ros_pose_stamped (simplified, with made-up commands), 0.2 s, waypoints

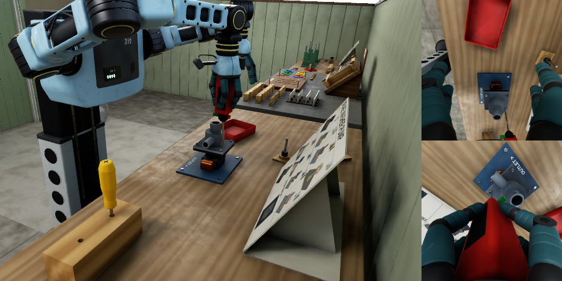R 454 31 1081, -1 4 -100, -71 70 3, 17, tips 19 -16 129, 19 17 130, -19 18 130, -19 -17 130. L 393 290 1101, 0 0 -100, 100 0 0, 112, tips 19 66 131, 19 -66 131, -19 -66 131, -19 66 131. Base. Camera 758 -764 1326, -36 85 -39, 91 41 5
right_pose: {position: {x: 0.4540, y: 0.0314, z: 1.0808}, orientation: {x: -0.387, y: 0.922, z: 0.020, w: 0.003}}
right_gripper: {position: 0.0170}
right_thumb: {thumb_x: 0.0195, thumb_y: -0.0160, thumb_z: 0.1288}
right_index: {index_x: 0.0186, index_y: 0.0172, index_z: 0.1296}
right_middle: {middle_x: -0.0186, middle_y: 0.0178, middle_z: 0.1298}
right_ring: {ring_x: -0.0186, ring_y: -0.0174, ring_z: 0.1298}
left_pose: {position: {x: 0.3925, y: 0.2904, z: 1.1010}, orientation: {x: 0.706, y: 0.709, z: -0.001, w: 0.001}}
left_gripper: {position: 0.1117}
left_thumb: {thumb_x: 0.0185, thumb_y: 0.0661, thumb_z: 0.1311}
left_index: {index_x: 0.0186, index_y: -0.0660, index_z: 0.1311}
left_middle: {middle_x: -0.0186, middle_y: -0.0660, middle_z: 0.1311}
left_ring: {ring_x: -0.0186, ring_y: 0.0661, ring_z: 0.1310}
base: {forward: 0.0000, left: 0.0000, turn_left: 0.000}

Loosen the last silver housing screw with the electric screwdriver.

right_pose: {position: {x: 0.4551, y: 0.0301, z: 1.0783}, orientation: {x: -0.387, y: 0.922, z: 0.020, w: 0.003}}
right_gripper: {position: 0.0025}
right_thumb: {thumb_x: 0.0182, thumb_y: 0.0125, thumb_z: 0.1122}
right_index: {index_x: 0.0206, index_y: -0.0248, index_z: 0.0976}
right_middle: {middle_x: -0.0186, middle_y: -0.0254, middle_z: 0.0986}
right_ring: {ring_x: -0.0186, ring_y: 0.0254, ring_z: 0.0979}
left_pose: {position: {x: 0.3923, y: 0.2905, z: 1.1007}, orientation: {x: 0.707, y: 0.707, z: -0.005, w: 0.002}}
left_index: {index_x: 0.0186, index_y: -0.0661, index_z: 0.1310}
left_middle: {middle_x: -0.0186, middle_y: -0.0661, middle_z: 0.1310}
base: {forward: 0.0002, left: -0.0001, turn_left: 0.000}
